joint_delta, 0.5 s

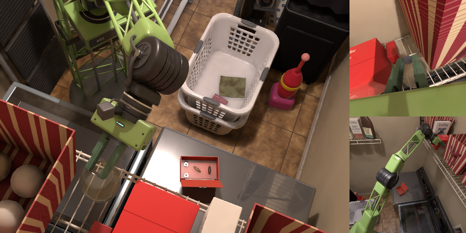R joints 15 35 33 -48 69 50, 962 -414 969, 37 -82 -44, -91 -41 0, 22. Torso joints 872. Base. Camera 1232 -455 1801, -32 26 -91, 54 84 5

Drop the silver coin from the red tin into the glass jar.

R500500499500500500513 B500500500
